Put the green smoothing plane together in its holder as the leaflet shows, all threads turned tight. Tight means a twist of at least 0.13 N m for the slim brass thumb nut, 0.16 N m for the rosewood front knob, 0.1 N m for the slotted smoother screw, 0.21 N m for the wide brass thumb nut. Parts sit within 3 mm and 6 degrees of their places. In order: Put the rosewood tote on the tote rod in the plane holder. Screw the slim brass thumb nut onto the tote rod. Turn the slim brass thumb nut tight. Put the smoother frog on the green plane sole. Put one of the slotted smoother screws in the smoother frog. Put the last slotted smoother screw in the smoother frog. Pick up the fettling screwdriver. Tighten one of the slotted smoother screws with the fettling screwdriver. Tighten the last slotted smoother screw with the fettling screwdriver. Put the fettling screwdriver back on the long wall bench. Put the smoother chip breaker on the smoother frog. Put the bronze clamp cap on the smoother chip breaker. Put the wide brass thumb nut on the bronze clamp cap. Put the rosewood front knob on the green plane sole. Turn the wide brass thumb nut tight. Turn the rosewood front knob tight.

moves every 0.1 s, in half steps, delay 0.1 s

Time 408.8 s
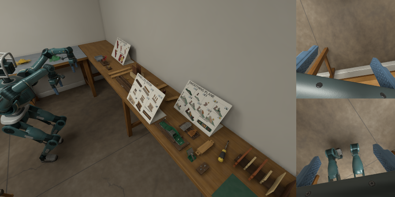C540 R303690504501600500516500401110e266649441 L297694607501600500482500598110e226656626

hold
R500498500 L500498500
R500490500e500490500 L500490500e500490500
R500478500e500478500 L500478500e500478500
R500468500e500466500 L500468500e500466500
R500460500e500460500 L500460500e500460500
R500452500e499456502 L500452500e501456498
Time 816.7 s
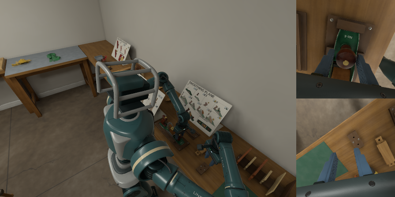C540 R583690344500600500477500597035e568644272 L559728411500600500423500436046e522633463

L500500500500388500500
L500500500500390500500e503488491
L500500500500390500500
L500500500500388500500
L500500500500388500500
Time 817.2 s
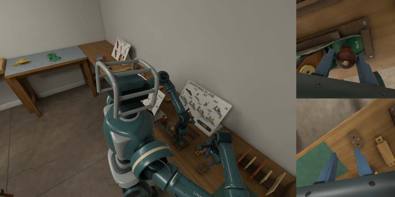C540 R583690344500600500477500597035e568644272 L559728411500600500518500402046e522630461

L500500500500388500500
L498500499500388500500e501482490
L498500499500388500500
L500500500500390500500
L500500500500398500500
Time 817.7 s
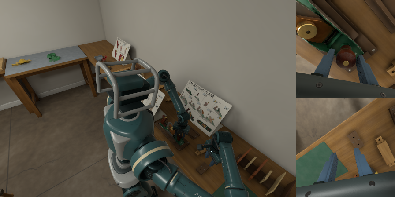C540 R583690344500600500477500597035e568644272 L559728411501600500595499467046e523626458

L500500500500436500500
L500500500500476500500
L500500500
hold
L500500500500502500492
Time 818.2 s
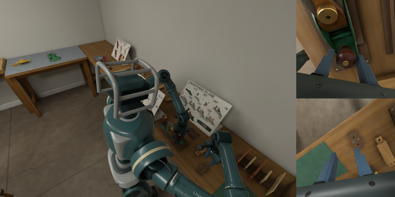C540 R583690344500600500477500597035e568644272 L559728411501600500600499506046e523625457

hold
L500500500500500500492
hold
L500500500500508500500
L500500500500548500492
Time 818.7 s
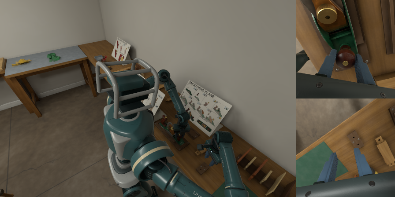C540 R583690344500600500477500597035e568644272 L559727411501600500600499505038e523625457

L500500500500588500500
L500500500500608500500
L500500500500612500500e500512506
L500500500500612500500
L500500500500612500500
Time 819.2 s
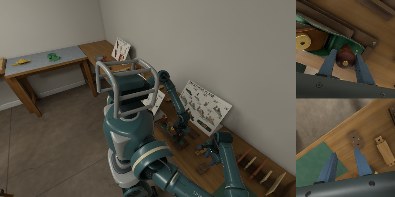C540 R583690344500600500477500597035e568643272 L559728411501600500560500420038e523628460

L500500500500612500500
L500500500500612500500
L500500500500612500500e499506504
L500500500500612500500
L499500502500612500500
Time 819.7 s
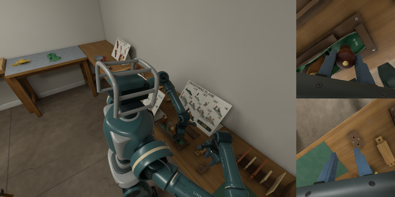C540 R583690344500600500477500597035e568643272 L559728411500600500470500405038e522631461

L499500502500612500500
L499500502500612500500
L499500502500612500500e499504502
L499500502500612500500
L501500503500612500500
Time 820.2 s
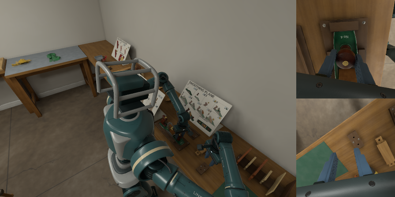C540 R583690344500600500477500597035e568643272 L559728411500600500402500480038e522633463

L501500503500612500500
L501500503500612500500
L501500503500612500500e500500500
L502500501500612500500
L502500501500612500500
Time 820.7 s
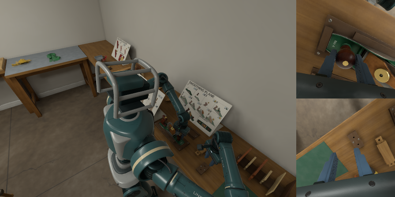C540 R583690344500600500477500597035e568643272 L559728411500600500434500575038e521635464

L502500501498612499500
L502500501500612500500
L502500501500612500500e500500500
L502500501498612499500
L502500501498604499500
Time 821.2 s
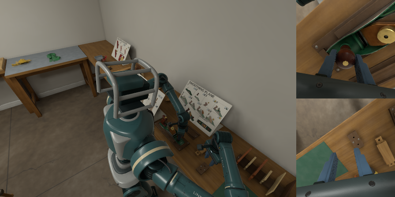C540 R583690344500600500477500597035e568643272 L559728411500600500534500594038e521636464

L502500501500564500500
L502500501498522499500
hold
L502500501500500500500
hold
L502500501500500500510
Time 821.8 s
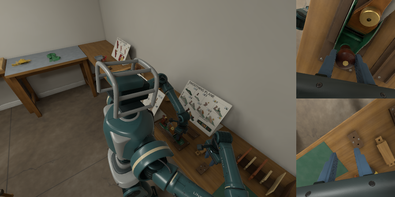C540 R583690344500600500477500597035e568643272 L559728411500600500568500574038e521637465

L502500501500498500508
hold
hold
L498500499500492500500
L498500499500454500500
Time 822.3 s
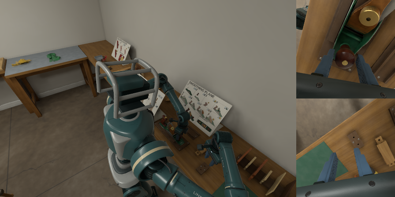C540 R583690344500600500477500597035e568644272 L559728411500600500566500575046e521637465

L500500500500412500500e501492496
L500500500500392500500
L501500498500388500500
L501500498500388500500
L500500500500390500500e501494498
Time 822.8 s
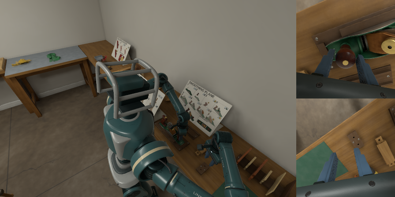C540 R583690344500600500477500597035e568644272 L559728411500600500486500599046e521636464

L500500500500390500500
L498500499500388500500
L500500500500388500500e501492496
L500500500498388499500
L500500500500388500500
